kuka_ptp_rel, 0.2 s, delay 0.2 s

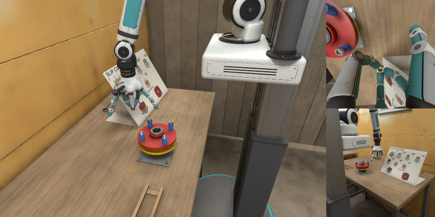R joints -20 39 121 1 19 80, 460 149 139, 0 0 -100, 49 -87 0, 15, tips 0 -16 133, 97 -31 141, 9 12 132, -9 12 133, -98 -31 140. Torso joints 893. Base. Camera 81 844 591, 28 -81 -51, -95 -30 -4

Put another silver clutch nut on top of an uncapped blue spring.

PTP_REL {A1 0.04, A2 0.03, A3 -0.04, A4 0.04, A5 0.02, A6 -0.08}
GRIP(0.5)
SET_base({forward -5.6, left -2.9, turn_left 0.00})
